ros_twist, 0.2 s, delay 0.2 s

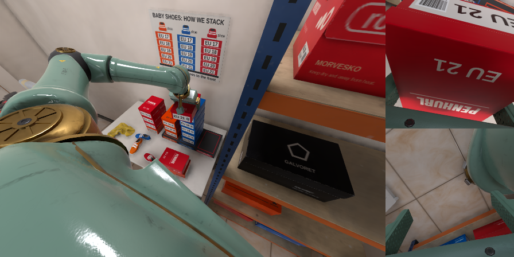R 26 -310 561, 0 1 -100, 1 100 1, 110. L 444 393 1092, 42 17 -89, -39 92 -1, 98. Base. Head 41 50. Camera 87 50 1506, 48 42 -77, 65 -76 0

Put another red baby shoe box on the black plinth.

right_twist: {linear: {x: 0.000, y: 0.000, z: 0.000}, angular: {x: 0.00, y: 0.00, z: 0.00}}
right_gripper: {position: 0.110}
left_twist: {linear: {x: 0.097, y: -0.086, z: 0.020}, angular: {x: 0.00, y: 0.00, z: -0.13}}
left_gripper: {position: 0.094}
cmd_vel: {linear: {x: 0.000, y: 0.000}, angular: {z: 0.00}}
head: {pan: 0.00, tilt: 0.00}
